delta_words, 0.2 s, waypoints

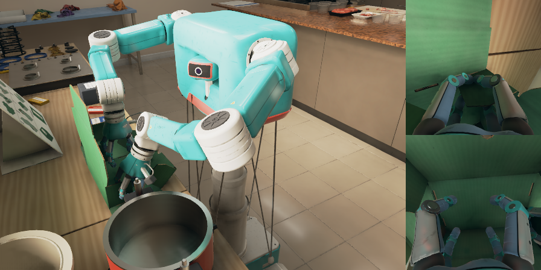R -274 542 829, -1 100 -3, -31 -3 -95, 78, tips 0 -46 123, 46 0 124, 0 45 124, -47 0 123. L -240 577 687, -45 87 -20, -17 -30 -94, 4, tips 0 10 122, 9 0 122, 0 -8 122, -7 0 123. Base. Camera 607, -2 50 87, 100 4 0

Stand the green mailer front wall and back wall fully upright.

R right 20 up 15 away 9 tipnear 2 tipleft 1 close 13t500504500i488500500m500488500r512500500 L down 9 near 2 tipright 1 close 4t500497499i493500497m500508496r508500496 B500500500
